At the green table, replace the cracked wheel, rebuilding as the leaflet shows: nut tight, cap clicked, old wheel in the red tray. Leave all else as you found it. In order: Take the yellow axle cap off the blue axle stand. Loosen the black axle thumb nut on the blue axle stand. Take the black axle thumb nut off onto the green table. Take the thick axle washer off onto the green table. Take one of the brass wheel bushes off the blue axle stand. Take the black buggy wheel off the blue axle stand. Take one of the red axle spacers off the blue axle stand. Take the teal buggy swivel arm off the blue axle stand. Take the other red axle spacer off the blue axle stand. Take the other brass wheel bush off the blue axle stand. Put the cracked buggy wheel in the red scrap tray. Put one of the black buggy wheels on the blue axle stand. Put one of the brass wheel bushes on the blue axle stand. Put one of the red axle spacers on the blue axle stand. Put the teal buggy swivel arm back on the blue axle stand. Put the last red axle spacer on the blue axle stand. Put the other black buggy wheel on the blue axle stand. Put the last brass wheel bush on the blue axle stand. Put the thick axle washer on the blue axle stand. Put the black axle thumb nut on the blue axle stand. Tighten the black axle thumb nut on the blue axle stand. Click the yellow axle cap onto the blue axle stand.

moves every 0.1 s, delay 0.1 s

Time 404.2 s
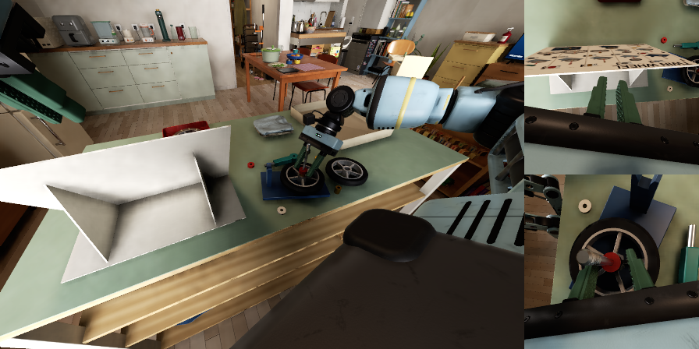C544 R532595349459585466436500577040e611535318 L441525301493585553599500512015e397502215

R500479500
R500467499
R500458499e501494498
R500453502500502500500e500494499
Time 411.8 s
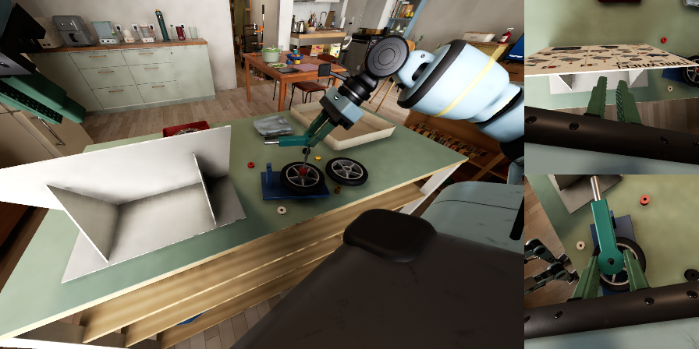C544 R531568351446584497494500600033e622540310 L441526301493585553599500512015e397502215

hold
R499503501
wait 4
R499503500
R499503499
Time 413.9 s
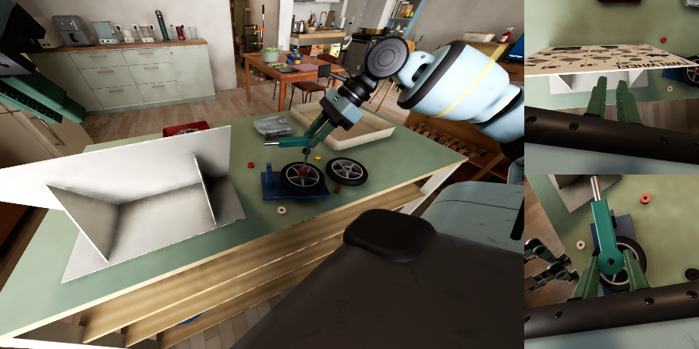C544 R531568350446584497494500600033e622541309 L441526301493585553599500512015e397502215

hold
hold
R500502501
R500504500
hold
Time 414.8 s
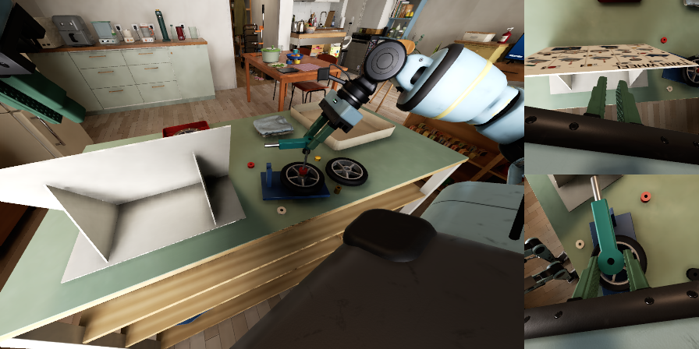C544 R531570350447584497494500600033e622541309 L441526301493585553599500512015e397502215

R500529501
R500531501500501500500
R500529501
R500524502
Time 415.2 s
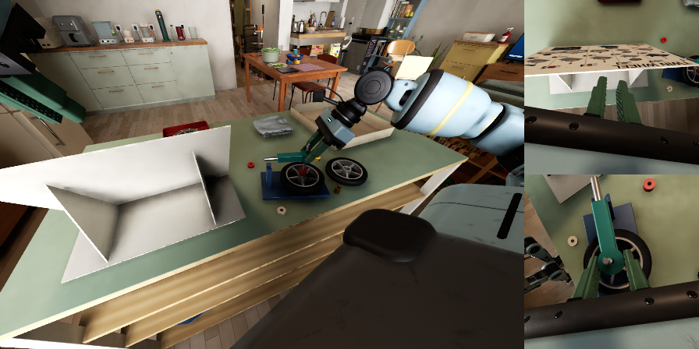C544 R531583350447584497494500600033e623545308 L441526301493585553599500512015e397502215

R500517502
R500513502
R500511502
R500509502
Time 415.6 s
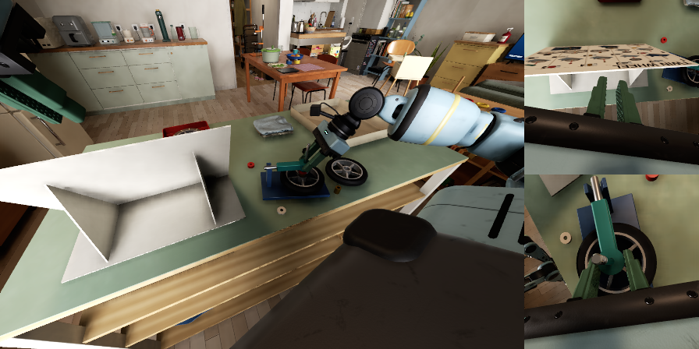C544 R531590350447584496494500600033e623546308 L441526301493585553599500512015e397502215

R500506502
hold
hold
R500504502500500499515
hold
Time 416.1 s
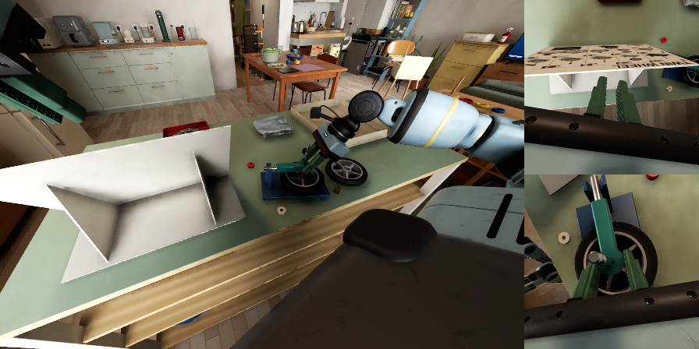C544 R531591350446584497494500600033e624547308 L441526301493585553599500512015e397502215

hold
hold
R500494499
R500484499
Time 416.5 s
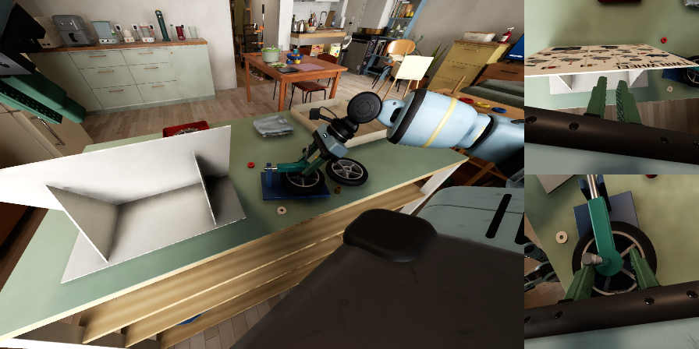C544 R531592350446584497494500600048e623547307 L441526301493585553599500512015e397502215

R500472500
R500461500
R497460501
R492468503500498500500
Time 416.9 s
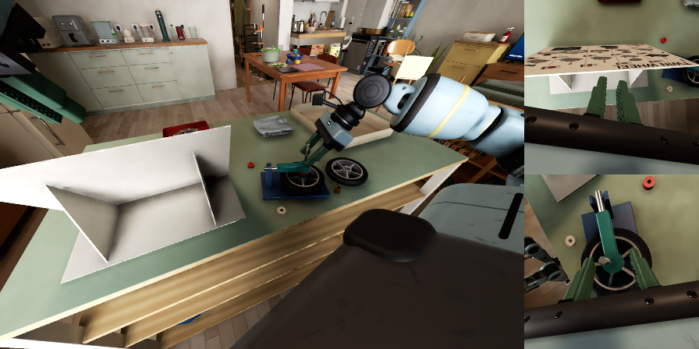C544 R531580350446584497494500600048e623545308 L441526301493585553599500512015e397502215

R482479509500496500500e484471514
R470491517500495500500e473466521
R462503522500494500492
R458512523500492500500
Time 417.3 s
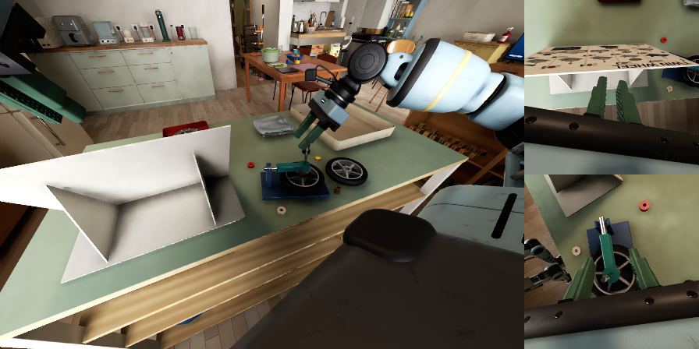C544 R524571355447585494490500599048e615533314 L441525301493585553599500512015e397502215

R459519523500492500500
R460523523500492501500
R463527522500492501500
R465532520501492501500
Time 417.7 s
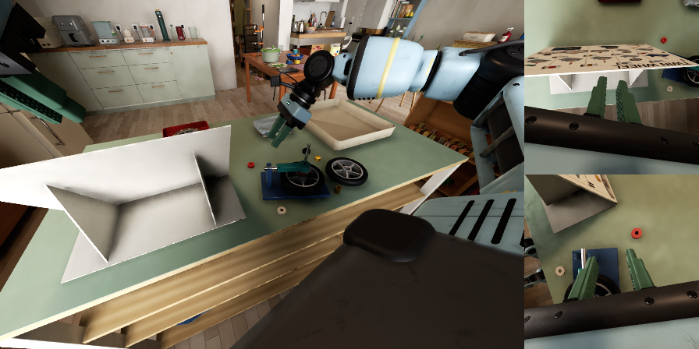C544 R506578365448585487477501597040e595523325 L441525301493585553599500512015e397502215

R469535518501492501500
R474538515501494500500
R483534511501496500500
R491526506500497501500
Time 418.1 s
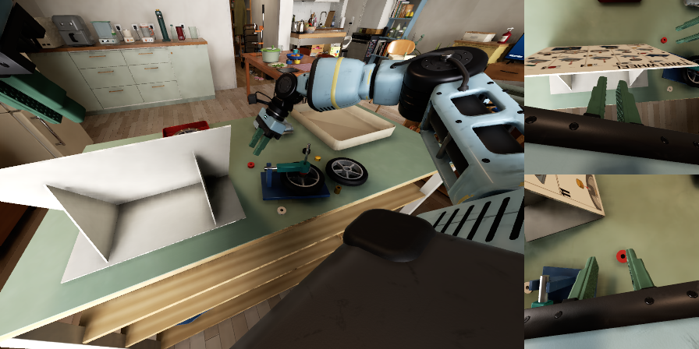C544 R492593373450585482466500594040e576528333 L441526301493585553599500512015e397502215

R498515503
R500506501
hold
hold
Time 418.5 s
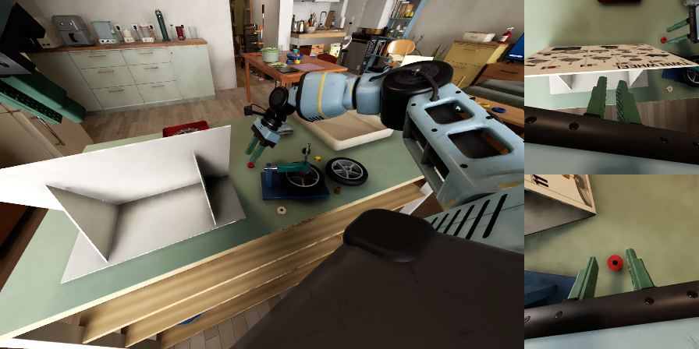C544 R490600374450584480463500593040e571532335 L441525301493585553599500512015e397502215

R500511501
R499522501
R499521500
R500514500
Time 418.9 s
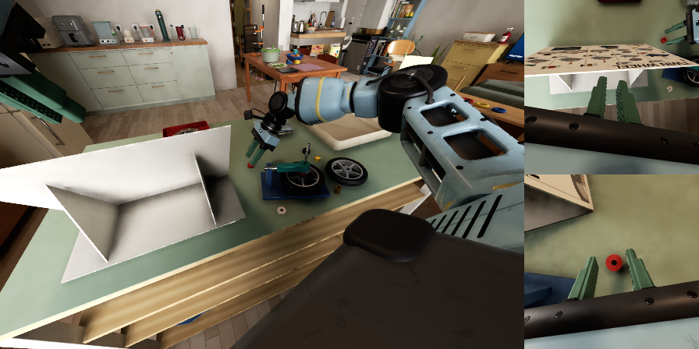C544 R490605374450585480463500593040e570534335 L441526301493585553599500512015e397502215

R500507500
hold
hold
R501500501500500500460
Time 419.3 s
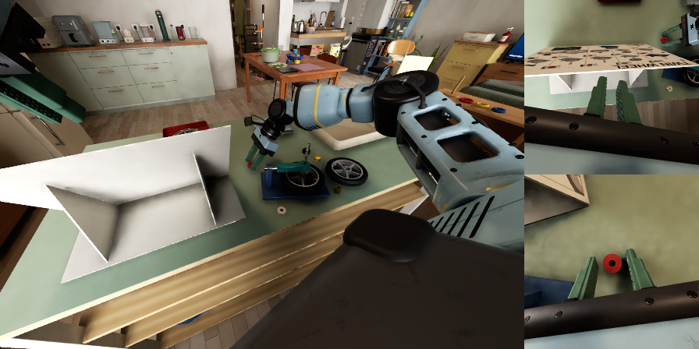C544 R490609374450585480463500593040e569536336 L441525301493585553599500512015e397502215

hold
R500500500
hold
hold
hold
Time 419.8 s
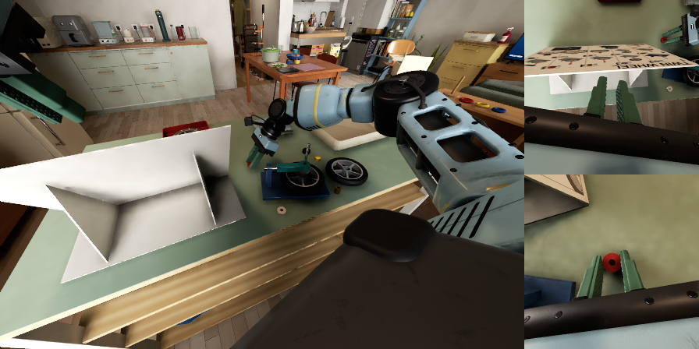C544 R490609374450585480463500593024e569536336 L441526301493585553599500512015e397502215

R500490500
R501478499
R506470497500499500500
R512465495500497499500
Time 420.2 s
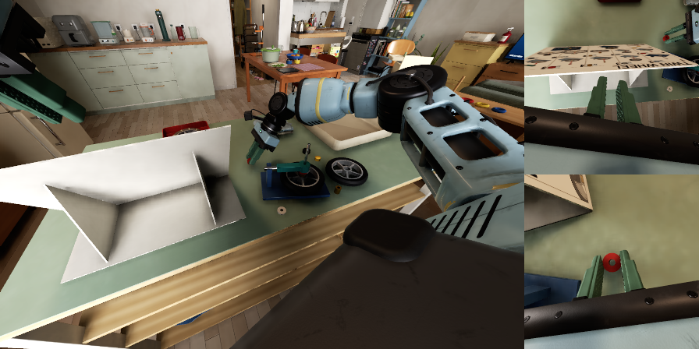C544 R490603374450584480463500593024e571534335 L441526301493585553599500512015e397502215

R519462492500495500500
R526460488500493500500
R531461486500492500500
R533463485500492500500
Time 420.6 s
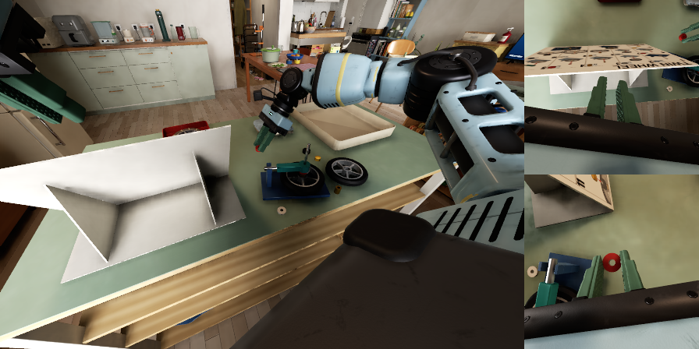C544 R499586370452585477456499590024e580526332 L441526301493585553599500512015e397502215

R535465484500491500500
R536468483499491499500e529498487
R539471483499491499500e530502486
R541474482500492500500e530504486
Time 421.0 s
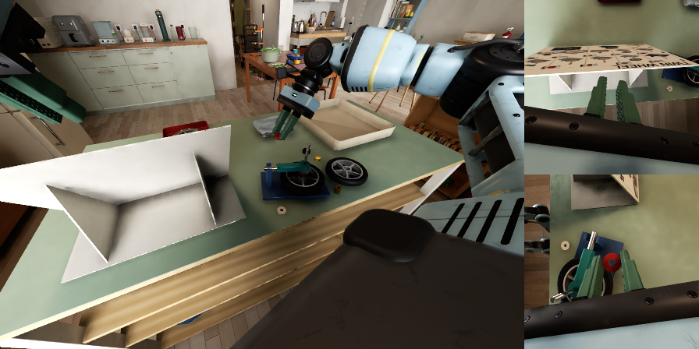C544 R515571363455585471445500584024e593523326 L441526301493585553599500512015e397502215

R542480482500493500500e531507484
R540487483499494500500e528511485
R531495487499496499500e521513489
R520500491500497499500e514509492
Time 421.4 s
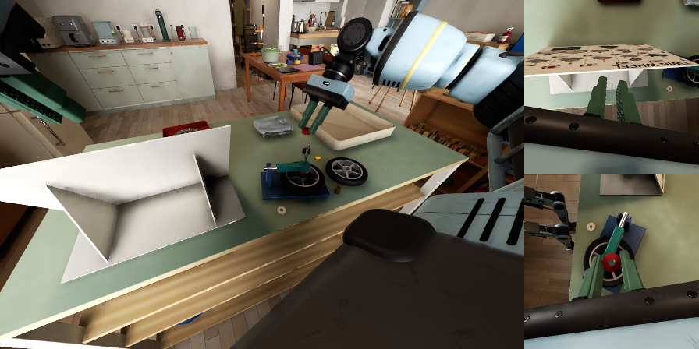C544 R532563356458584467438499578024e607526320 L441525301493585553599500512015e397502215

R510502495
hold
hold
hold
R493503494
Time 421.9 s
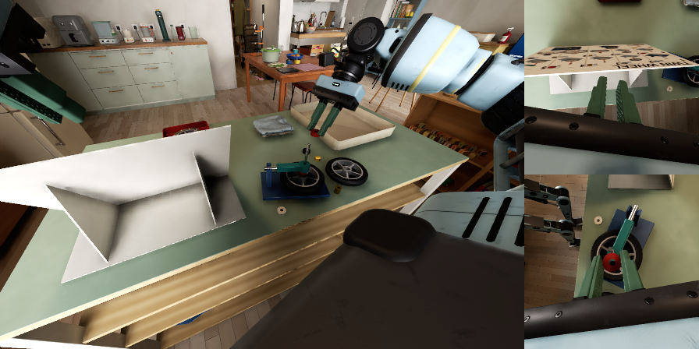C544 R536563354459585466436500577024e611529317 L441526301493585553599500512015e397502215

R487505488
R490508490
R495511495
R499512498
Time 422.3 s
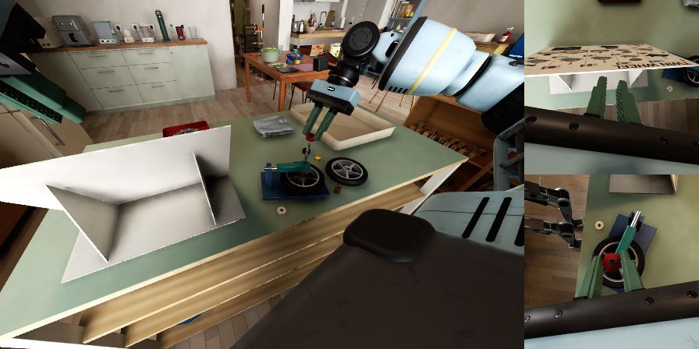C544 R532565350459585466436500577024e611529318 L441526301493585553599500512015e397502215

R500511500
hold
R500502500
hold
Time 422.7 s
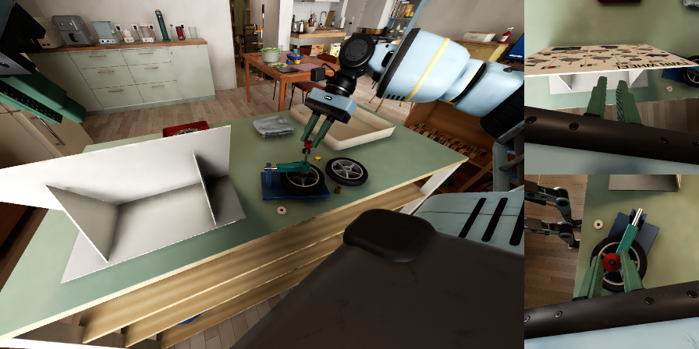C544 R532570350459585466436500577024e611531317 L441526301493585553599500512015e397502215

hold
R500513501
R500527501
R500534501
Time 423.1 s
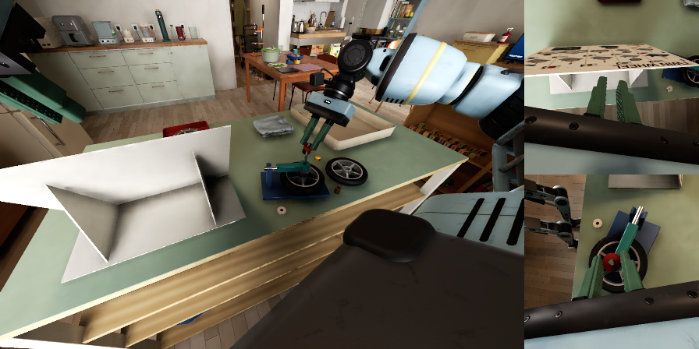C544 R532574350459585466436500577024e611531318 L441526301493585553599500512015e397502215

R500532501500501500500
R500525501
R500516501
R500507501
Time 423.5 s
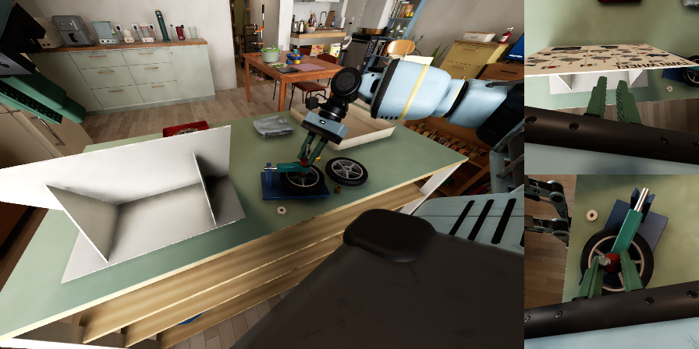C544 R532586349459585466436500577024e612534318 L441526301493585553599500512015e397502215

R500504501
hold
hold
R500504501500500500516
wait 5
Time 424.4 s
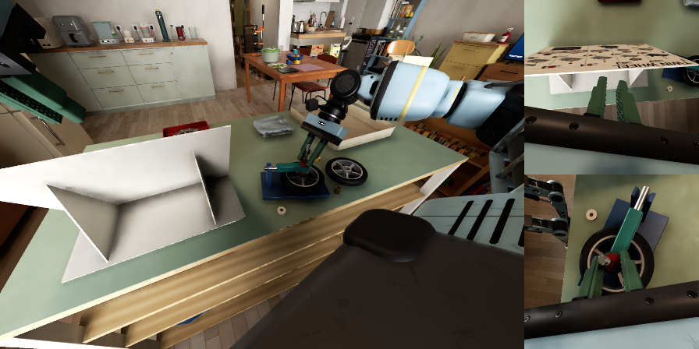C544 R532586350459584466436500577024e612534318 L441526301493585553599500512015e397502215

hold
hold
R500494500
R500486500
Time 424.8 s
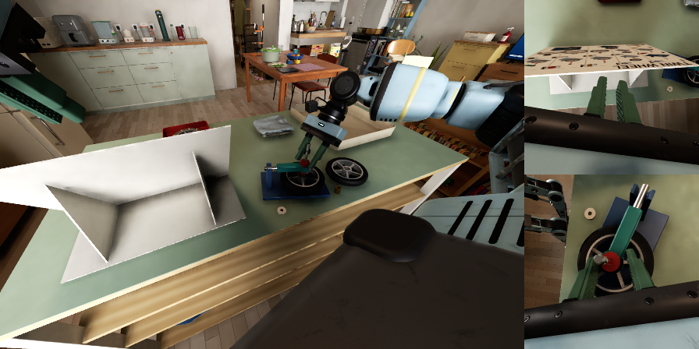C544 R532587350459584466436500577040e612534318 L441526301493585553599500512015e397502215

R506483502
R516487506
R529496510500500500475
R539505514
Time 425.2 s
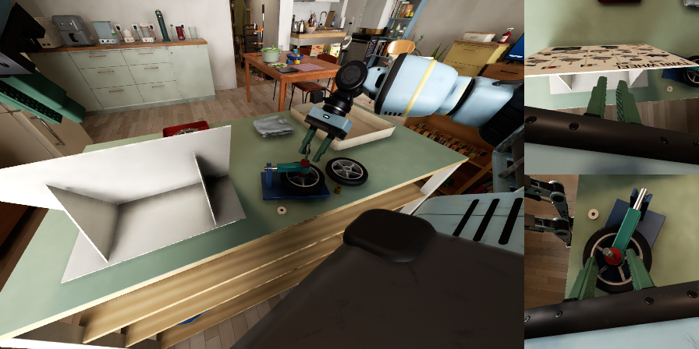C544 R535581351459584466437500577040e613534317 L441526301493585553599500512015e397502215

R545512517
R546515518
R547518518501500500500
R546519517
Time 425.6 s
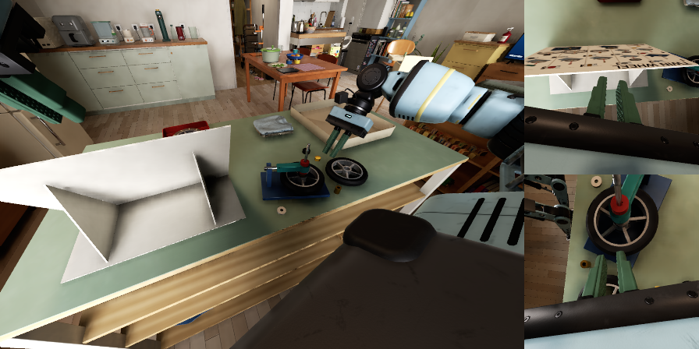C544 R554585358459584466437500577015e619540312 L441526301493585553599500512015e397502215

R545519517
R543519516
R536517514
R525512510
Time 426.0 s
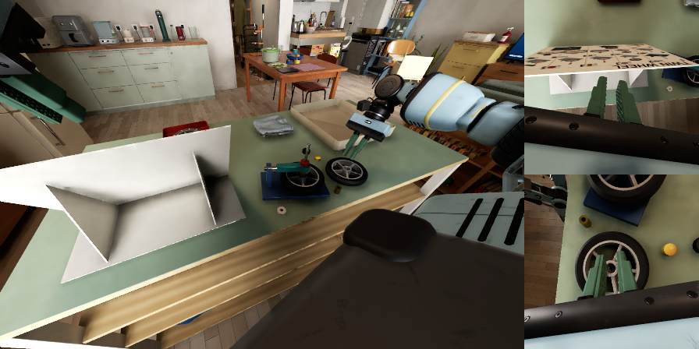C544 R574594365458584466437500577015e620543311 L441526301493585553599500512015e397502215

R514507506
hold
hold
hold
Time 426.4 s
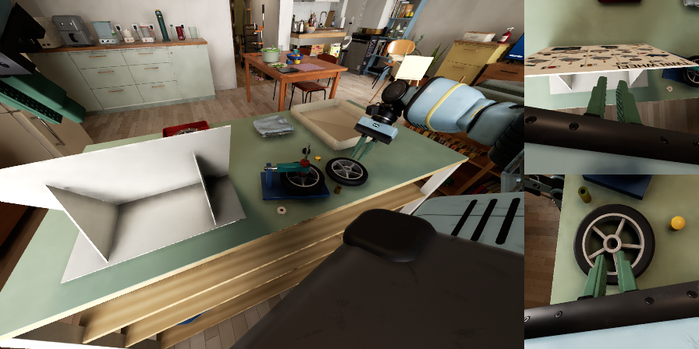C544 R581597368459585466436500577015e619542312 L441526301493585553599500512015e397502215

hold
R499509501
R498518501
R498519501
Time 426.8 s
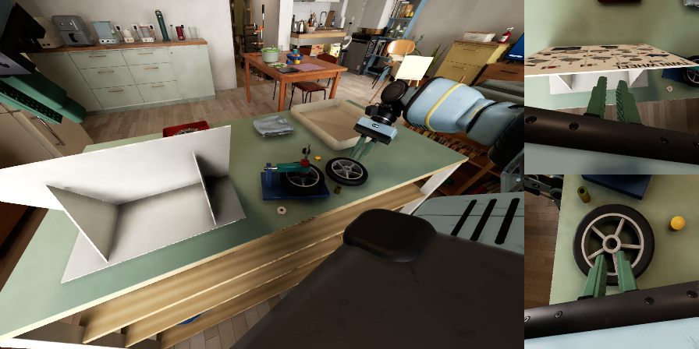C544 R581599368459585466436500577015e619542312 L441526301493585553599500512015e397502215

R499516501
R500512500
R501510500
R500505500
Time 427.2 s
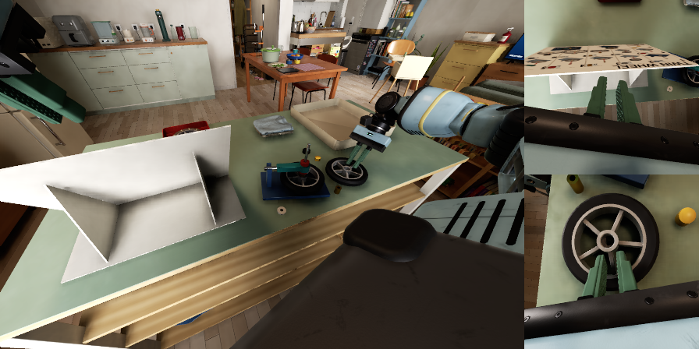C544 R581606368459585466436500577015e618542313 L441526301493585553599500512015e397502215

hold
hold
R500500500500500500485
hold
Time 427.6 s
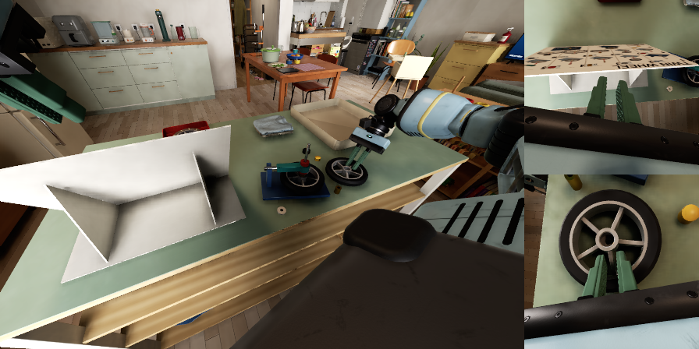C544 R581607368459585466436500577015e618542313 L441526301493585553599500512015e397502215

hold
hold
hold
hold
R500489500
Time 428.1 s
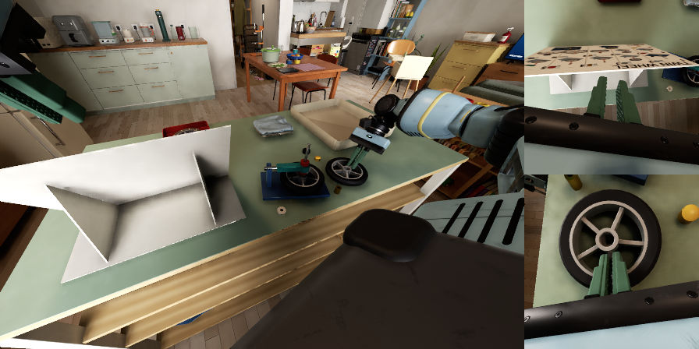C544 R581607368459585466436500577005e618542313 L441526301493585553599500512015e397502215

R500477500
R497465499
R493457497
R487453497500499500500
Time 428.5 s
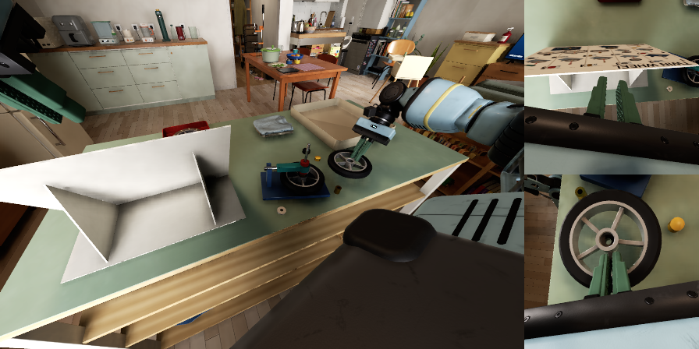C544 R580596368459585467437500577005e619542312 L441526301493585553599500512015e397502215

R481454496e498492503
R475456495e495491505
R472458494e492487507
R468462494e491486507
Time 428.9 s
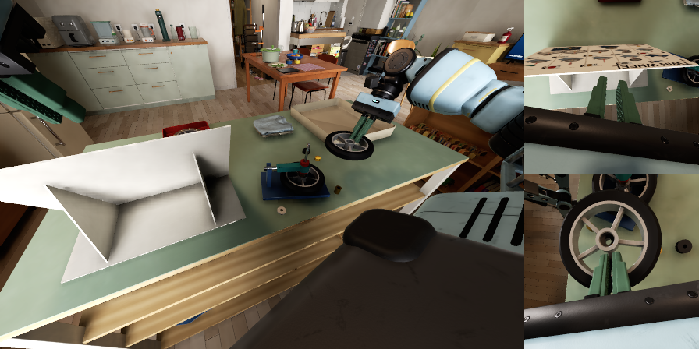C544 R571576366460585467436500577005e618539312 L441526301493585553599500512015e397502215

R464465493
R461473492499499500500
R461480493
R470491495
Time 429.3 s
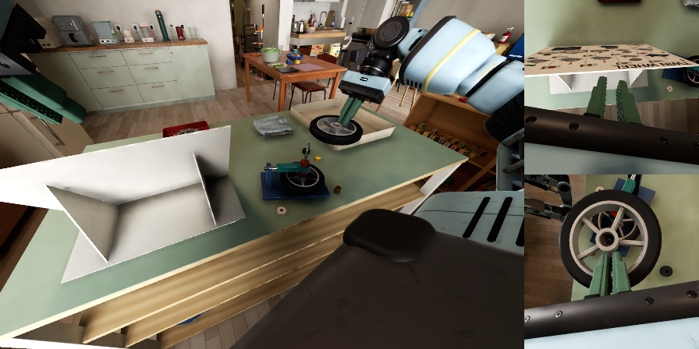C544 R554562364460585466436500576005e614532316 L441526301493585553599500512015e397502215

R480499497
R490502498
hold
hold
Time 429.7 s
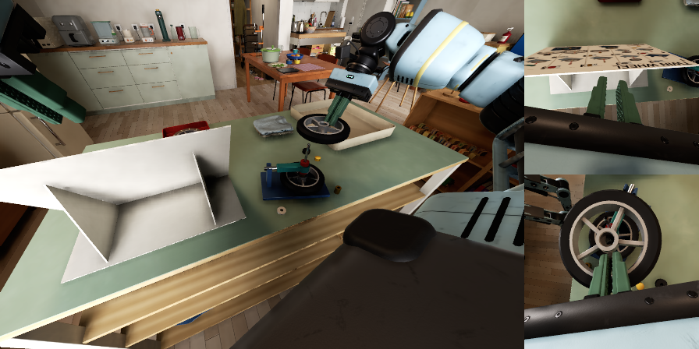C544 R547562362460585466436500576005e610529318 L441526301493585553599500512015e397502215

hold
R492500494
R484501486
R481502483
R482503484
